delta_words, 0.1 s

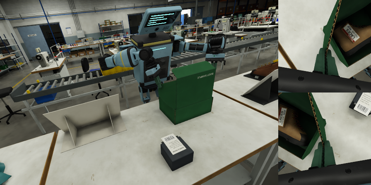R 87 354 744, 31 93 -18, -47 -1 -88, 2. L 482 361 890, -13 94 -33, -93 1 38, 3. Base. Camera 636, -5 46 89, 99 12 0

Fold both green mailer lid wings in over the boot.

R right 17 down 1 away 23 cw 15 open 2 L left 28 away 7 ccw 15 open 2 B500500500
